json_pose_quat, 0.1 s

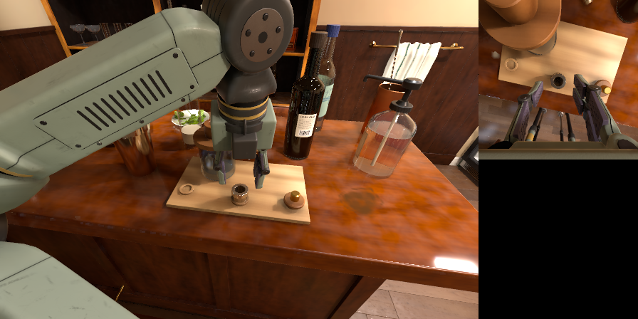R 531 50 86, 22 5 -97, 21 -98 0, 54. Base. Head 8 37. Camera 242 12 341, 79 11 -60, 14 -99 0
{"arm": {"position": [0.531, 0.050, 0.086], "rotation": [0.012, -0.988, -0.104, -0.115], "gripper": 0.054}, "base": [0.000, 0.000, 0.000], "head": [0.137, 0.647]}

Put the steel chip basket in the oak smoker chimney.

{"arm": {"position": [0.534, 0.050, 0.069]}}
